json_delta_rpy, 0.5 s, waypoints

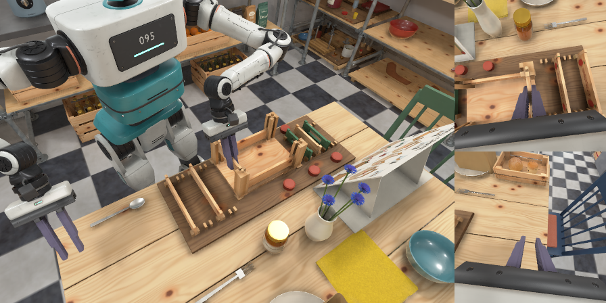R 331 -447 125, 56 -15 -82, -26 -97 0, 27. L 438 39 118, 33 -9 -94, -27 -96 0, 8. Base. Camera 774 -357 801, -43 47 -77, 73 68 1

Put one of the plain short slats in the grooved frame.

{"right": {"position": {"x": 0.0, "y": -0.1, "z": 0.0}}, "left": {"position": {"x": 0.1, "y": 0.0, "z": -64.5}, "rotation": {"roll": 0.1, "pitch": 0.1, "yaw": 0.0}, "grip": 0.21}, "base": {"forward": 0.0, "left": 0.1, "turn_left": 0.0}}
